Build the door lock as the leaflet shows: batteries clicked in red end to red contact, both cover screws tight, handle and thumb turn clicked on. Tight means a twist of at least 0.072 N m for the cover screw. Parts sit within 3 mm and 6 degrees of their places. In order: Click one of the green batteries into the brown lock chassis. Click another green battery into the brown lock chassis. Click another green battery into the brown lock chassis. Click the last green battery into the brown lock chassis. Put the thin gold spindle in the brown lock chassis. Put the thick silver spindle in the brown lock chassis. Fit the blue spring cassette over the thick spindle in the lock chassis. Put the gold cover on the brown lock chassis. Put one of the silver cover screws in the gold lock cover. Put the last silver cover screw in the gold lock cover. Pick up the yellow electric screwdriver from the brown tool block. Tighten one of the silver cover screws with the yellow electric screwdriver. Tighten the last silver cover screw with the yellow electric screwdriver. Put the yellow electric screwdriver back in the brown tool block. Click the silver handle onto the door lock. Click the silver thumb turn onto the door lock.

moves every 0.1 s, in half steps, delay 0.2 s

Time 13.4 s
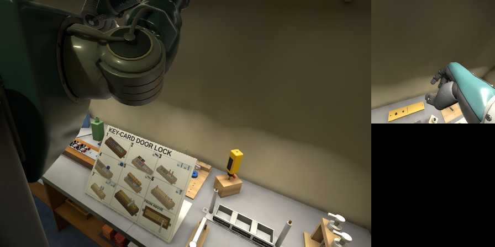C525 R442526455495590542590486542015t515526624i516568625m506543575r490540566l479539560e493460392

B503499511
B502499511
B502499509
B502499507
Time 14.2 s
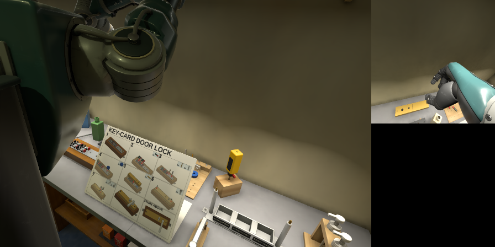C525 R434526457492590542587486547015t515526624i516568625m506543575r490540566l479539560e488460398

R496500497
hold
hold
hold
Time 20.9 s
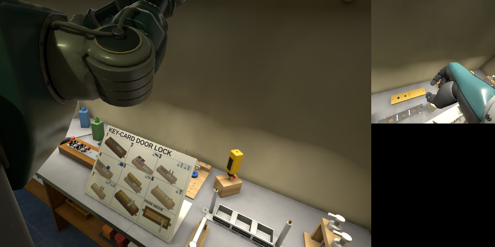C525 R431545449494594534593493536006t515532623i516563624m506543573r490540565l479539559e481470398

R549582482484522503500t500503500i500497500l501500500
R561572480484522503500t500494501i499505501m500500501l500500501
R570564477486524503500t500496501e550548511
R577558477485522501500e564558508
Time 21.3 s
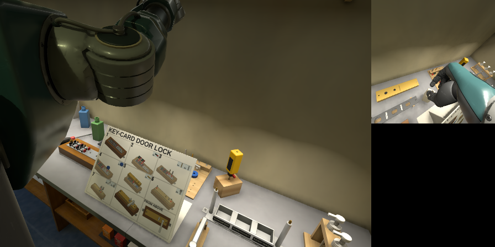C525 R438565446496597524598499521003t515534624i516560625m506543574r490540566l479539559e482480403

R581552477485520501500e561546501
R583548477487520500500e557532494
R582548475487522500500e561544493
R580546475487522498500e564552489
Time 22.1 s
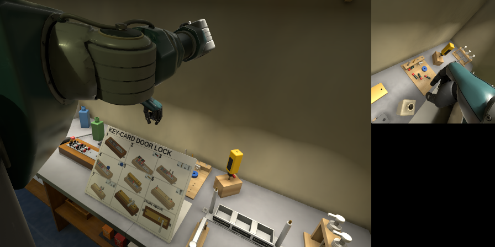C525 R473589436499600504599502488008t515530625i515563625m506544574r490540566l478539560e508499401

R513508494497504499500
hold
hold
R499498496
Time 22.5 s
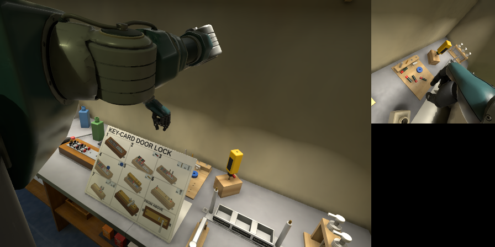C525 R481593435500600500598500482008t515530625i515563625m506544574r490540566l478539560e512502400

B501500501
B505497511
B513493528
B521490545
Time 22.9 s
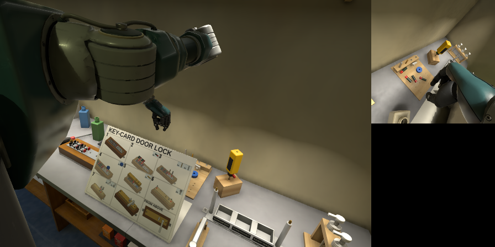C525 R481593435500600500598500482008t515530625i515563625m506544574r490540566l478539560e512502400

B526488555
B528487557
B525488551
B518491538
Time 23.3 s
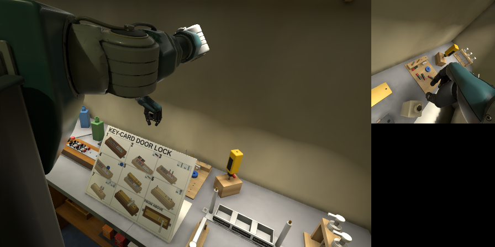C525 R464594450500600500600500496008t515530625i515563625m506544574r490540566l478539560e497502423

B508496519
hold
hold
hold
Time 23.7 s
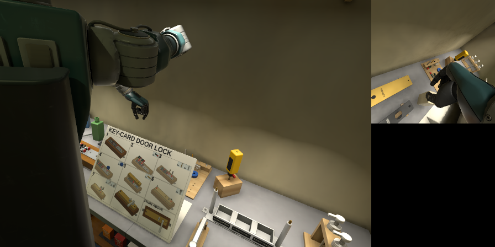C525 R451594460500600499600500506008t515530625i515563625m506544574r490540566l478539560e490501433

hold
hold
hold
hold
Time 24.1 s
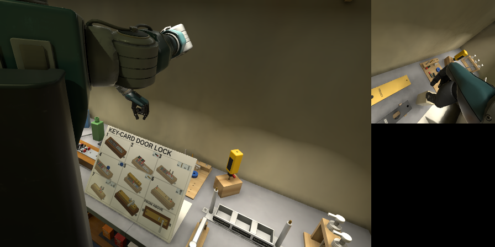C525 R452593458500600500600500505008t515530625i515563625m506544574r490540566l478539560e490502432

hold
hold
hold
E501512
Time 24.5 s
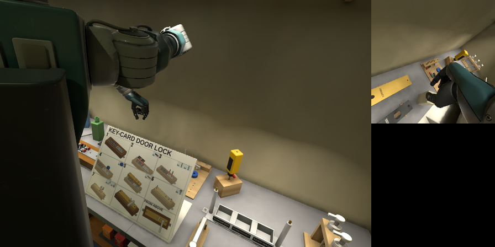C525 R452593458500600500600500505008t515530625i515563625m506544574r490540566l478539560e490502432

E505538
E509572
E513603
E515621
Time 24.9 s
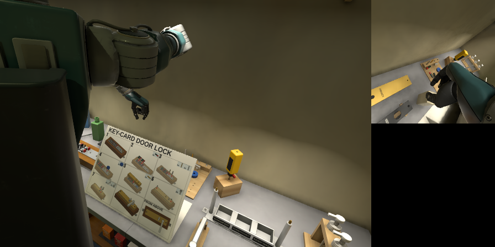C525 R452593458500600500600500505008t515530625i515563625m506544574r490540566l478539560e490502432

E515624
E513609
E510579
hold
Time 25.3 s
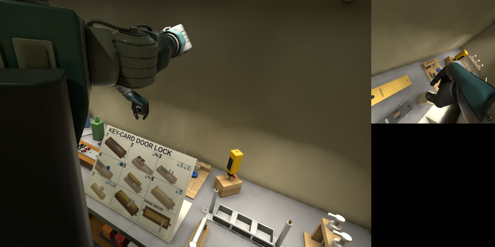C525 R452593458500600500600500505008t515530625i515563625m506544574r490540566l478539560e490502432

hold
hold
hold
hold
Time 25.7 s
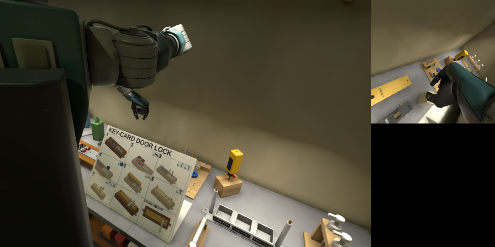C525 R452593458500600500600500505008t515530625i515563625m506544574r490540566l478539560e490502432

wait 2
R516512488500506500500
R536528477500514500500e536536495
R559544467500520500500e552542489
R573554461500524500500e554538485
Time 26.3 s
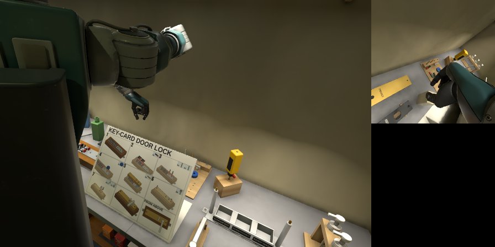C525 R454595457500600499600500502008t515530625i515563625m506544574r490540566l478539560e494505431

R575558457502526500500
R577560457502528500500
R579562455500528500500e560552471
R579562455500528500500e567558463
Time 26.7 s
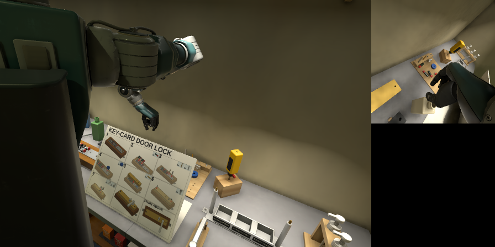C525 R470607449500600500599500483008t515530625i515563625m506544574r490540566l478539560e506512427

R583560455500528500500e559544463
R581560457500528500500
R579560457500528500500
R577560455502528500500
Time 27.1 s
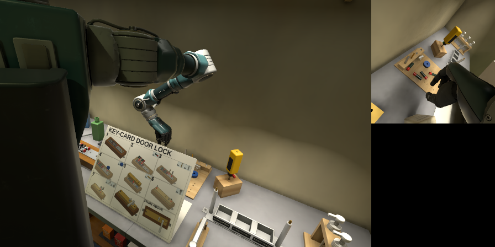C525 R486619441500600500594500465008t515530625i515563625m506544574r490540566l478539560e516520421

R573554457502526500500e537528467
R567548463500524500500e530524470
R550536473500518500500e518518480
R530524482500512500500
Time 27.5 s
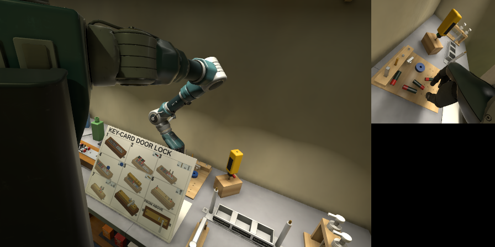C525 R502633433500600500584500446008t515530625i515563625m506544574r490540566l478539560e525526414

R514510490
hold
hold
hold
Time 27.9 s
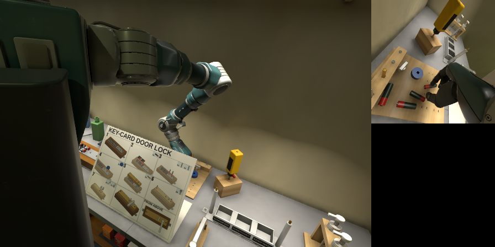C525 R510639429500600500578500438008t515530625i515563625m506544574r490540566l478539560e528528411

R498500500t500498500i500503501
R496502502500496500500
R494502506500494500500i500502500
R494502508502494498500
R494504508502494498500
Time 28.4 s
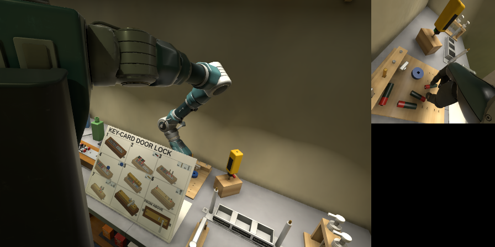C525 R510639429500600500579500439011t515529625i515565626m506544574r490540566l478539560e527528412

R494504506500496500500
R494504506500496500500
R494504506500494500500
R494502506500494500500
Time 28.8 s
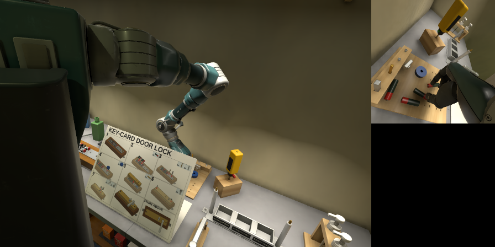C525 R509640432500600500582500442011t515528625i515565625m506544574r490540566l478539560e525529413

R494502506500494500500
R494504508500494500500
R496504506500494500500
R496502506502496500500
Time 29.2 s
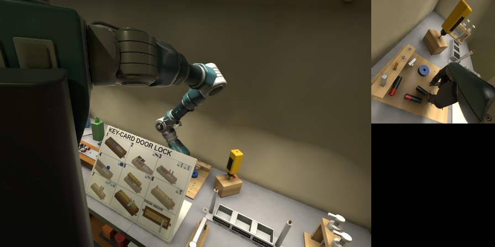C525 R508641433500600500584500446011t515528625i515565625m506544574r490540566l478539560e524530414

R496502506502496500500
R494504508500494500500
R494504508500494500500
R494504506500494500500
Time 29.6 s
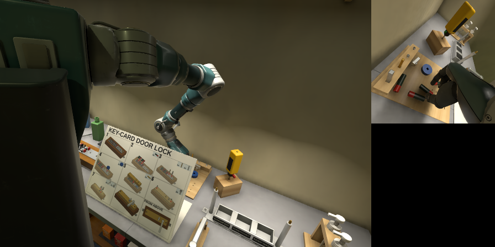C525 R507642435500600500586500449011t515528625i515565625m506544574r490540566l478539560e522531415

R494502506500496500500
R494502506500496500500
R494504508500494500500
R496506506500494500500
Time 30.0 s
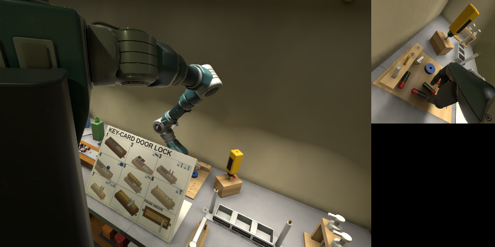C525 R506643437500600500588500452011t515528625i515565625m506544574r490540566l478539560e521532416

R496506504502496500500
R496506504502496500500
R496508504
R496508502500498500500
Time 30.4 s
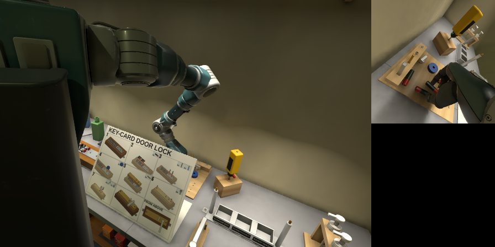C525 R505645440500600500590500456011t515528625i515565625m506544574r490540566l478539560e519533417

R496508502500496500500
R496508504500496500500
R496508504500496500500
R496506502
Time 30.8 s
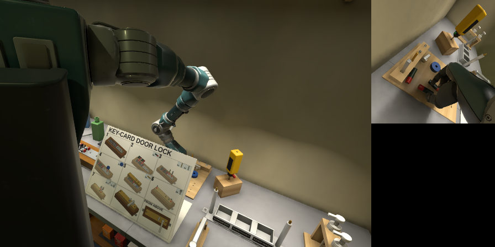C525 R504647441500600500591500459011t515528625i515565625m506544574r490540566l478539560e517535418

R498508500
R498510498
R498508498
R500504498
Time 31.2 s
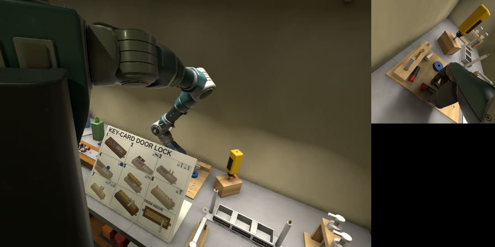C525 R504649442500600500592500460011t515528625i515565625m506544574r490540566l478539560e516536418

R500502498
hold
R500500496
R500502496
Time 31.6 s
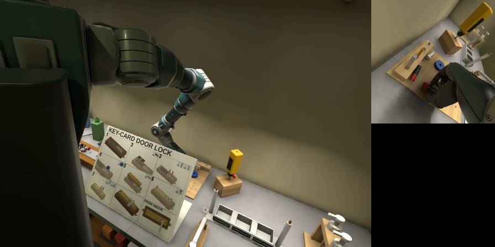C525 R504651442500600500592500460011t515528625i515565625m506544574r490540566l478539560e515537418

hold
R498502498
R498502498
hold
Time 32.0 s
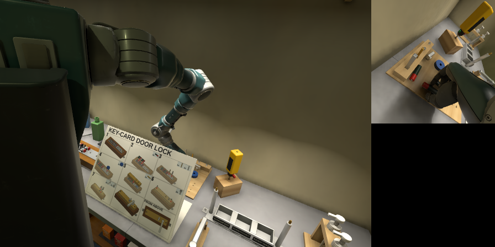C525 R504651442500600500592500460011t515528625i515565625m506544574r490540566l478539560e515537418

R498502498
hold
R500498498
R500498496t500499500
hold
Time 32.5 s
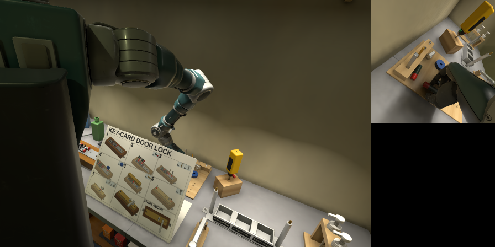C525 R504651442500600500592500460011t515528625i515565625m506544574r490540566l478539560e514538418

hold
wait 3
R500498498500498500500t500503500i500498500
Rt500506500i500496500
Ri500496500
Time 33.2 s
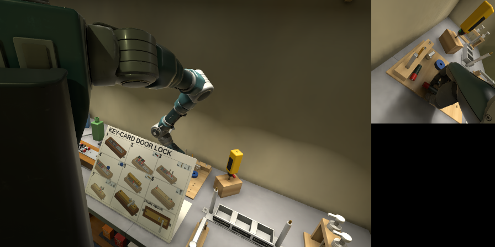C525 R504651442500600500592500460012t515528624i515565625m506544574r490540566l478539560e514537418

R498498498t500505500i500496500
Rt500505500i500496500
Rt500505500i500495500
Rt500502499i500497499
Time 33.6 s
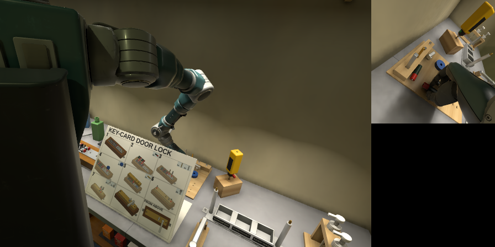C525 R504651442500600500592500461004t515533625i516561625m506543574r490540566l478539560e514537418

Rt501506497i501493497m500500498r500500498l501500498
Rt501510496i502490496m500500497r500500497
Rm500500497l501500497
Rm500500497r500500497
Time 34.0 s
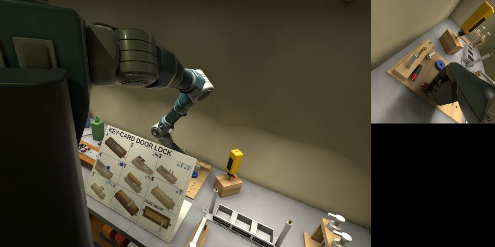C525 R504651442500600500592500460002t515534624i516560625m506544574r490540565l479539559e514537418

Rm500500497r500500497l501500497
Rm500500497r500500497
R500494498
R498476498500502498500m500500497r500500497l500500498
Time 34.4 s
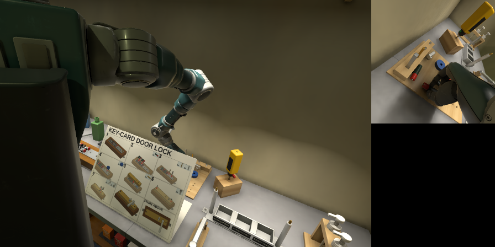C525 R504651442500600500592500460001t515535624i516559625m507544569r490540561l479539555e514537418

R492452498500504498500
R478430500500512500500
R464418501500520500500m500500497r499501498l500501498
R456410501500524500500
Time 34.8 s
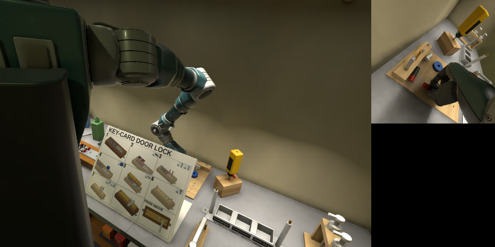C525 R503646442501600500591499459001t515535624i516559625m507544566r491540559l479539553e516534418

R452406501500526500500
R448408503500528500500t502509497m500501499r500502499l500501499
R444410505500528500500
R434418505500530500500e484474516
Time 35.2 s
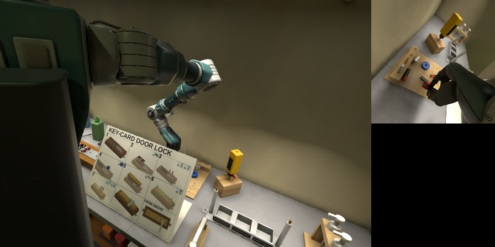C525 R495627443500600500583500445001t515535624i516559625m507544564r490541557l479540552e520526418

R422428505500532500500
R410444509500532500500
R402460509500530500500
R396478506500528500500
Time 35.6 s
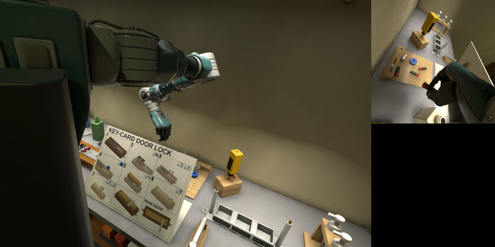C525 R481609444500600500569500428002t516535624i516559625m507545563r490542556l478541551e517521421

R396492506500528500500
R396506508500528500500
R398518508500528502500
R402534507500528502500
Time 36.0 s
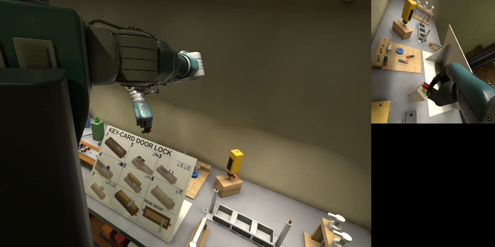C525 R459604446501600500551499414002t516535624i516559625m507545563r490542556l478541551e504523427

R408548505502530500500
R418562505502528500500
R430572505502526502500
R440574503502524502500
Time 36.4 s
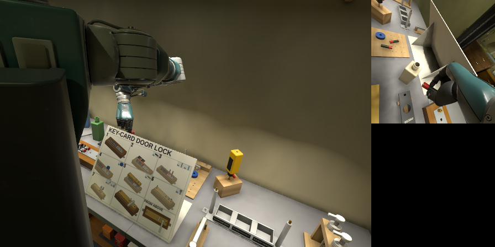C525 R435612449501600499529499404002t516535624i516559625m507545563r490542556l478541551e482533431

R450566501502520502500
R464550499502516500500
R476532500504510500500
R488516500
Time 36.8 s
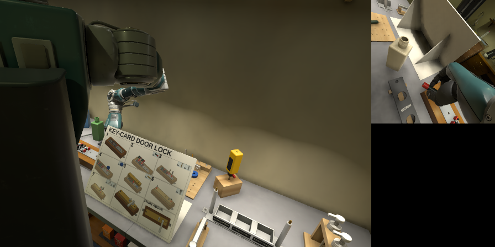C525 R424626450500600498513498401002t516535624i516559625m507545563r490542556l478541551e471541429

R498504498502502502500
hold
R500498498500500500500
hold
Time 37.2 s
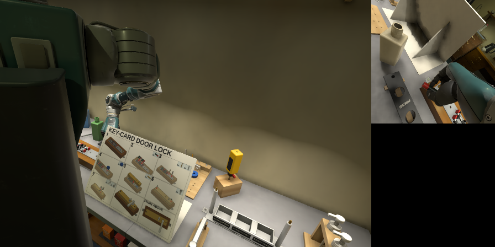C525 R421631450500600500508500400002t516535624i516559625m507545563r490542556l478541551e467544428

hold
B501501499
B506506491
B517514476
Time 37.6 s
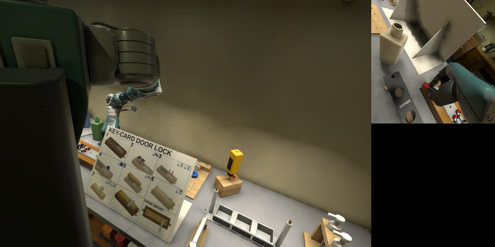C525 R421631450500600499508499400002t516535624i516559625m507545563r490542556l478541551e466544428

B529524461
B537530451
B539533447
B537531450
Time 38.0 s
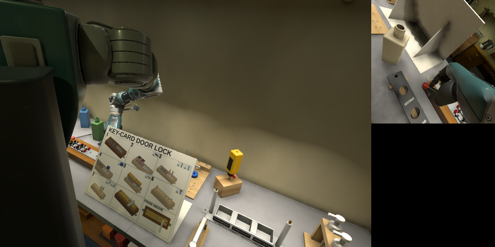C525 R422631455500600500502500400002t516535624i516559625m507545563r490542556l478541551e465544430

B530525458
B520516472
B508506488
hold
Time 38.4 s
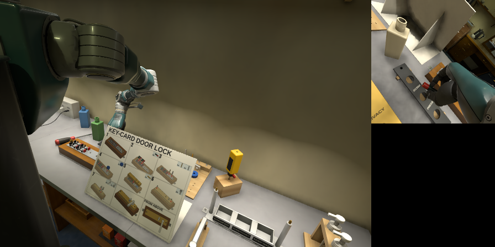C525 R423631467500600499487499401002t516535624i516559625m507545563r490542556l478541551e464544434

hold
R499498496
hold
hold
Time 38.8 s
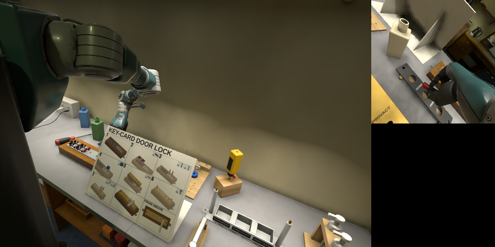C525 R425631467500600500485500401002t516535624i516559625m507545563r490542556l478541551e465544435

hold
hold
hold
hold
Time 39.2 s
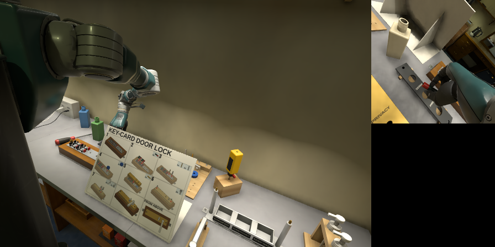C525 R424631468500600499485499401002t516535624i516559625m507545563r490542556l478541551e464544435

R477500489500504500500
R451502482500510500500
R429502475500514500500
R413502470502516500500
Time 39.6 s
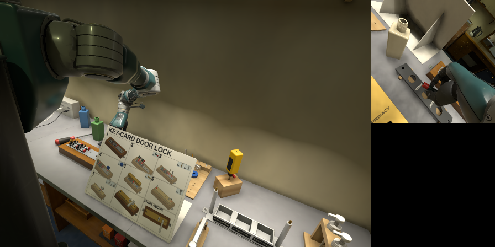C525 R423631467500600499484499401002t516535624i516559625m507545563r490542556l478541551e464544435

R404504466502518500500
R402504465500520500500
R400506465500522502500
R400506465502520502500
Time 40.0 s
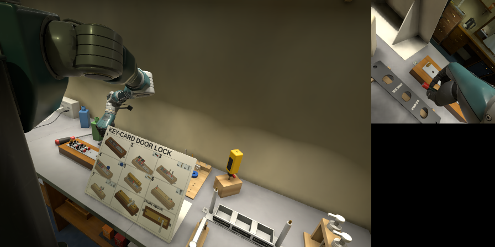C525 R405632461500600500472500404002t516535624i516559625m507545563r490542556l478541551e457546435

R409504467502518502500
R420502471502516502500
R440502479500512500500
R460500484500508500500
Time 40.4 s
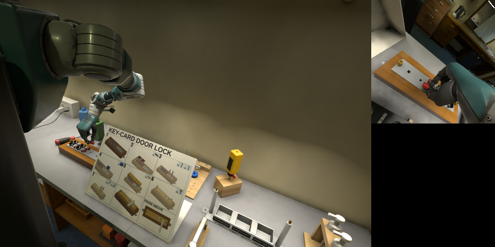C525 R384633454500600500458500409002t516535624i516559625m507545563r490542556l478541551e448549434

R479500490
hold
R500500498500500502500
hold
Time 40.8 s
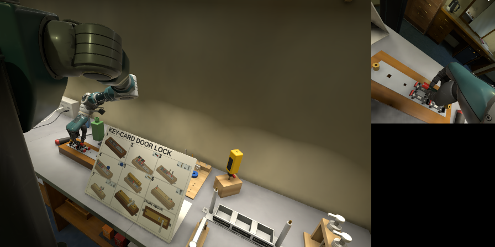C525 R375634451500600500452500412002t516535624i516559625m507545563r490542556l478541551e442550433

R501500496t501511497i502489496
R506504490500498500500t501517494i502483493
R510510488500496502500t502518494i503482493
R508514490500496502500r500501500
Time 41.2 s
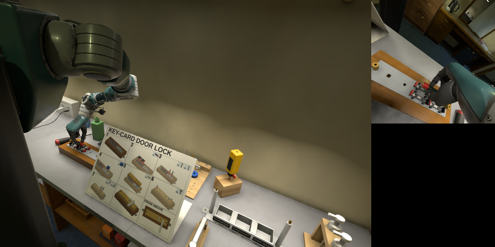C525 R375634451499600500452499412002t516535624i516559625m507545563r490542556l478541551e443551433

R503514495l500501500
R500514498
R497514497
R497512497
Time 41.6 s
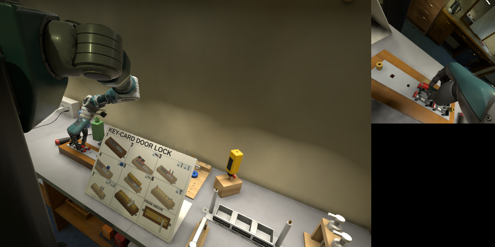C525 R377637450498600500454499411001t515536624i518559625m507545563r490543556l478542551e443552432

R499510496
R502510498
R501512496
R501512496
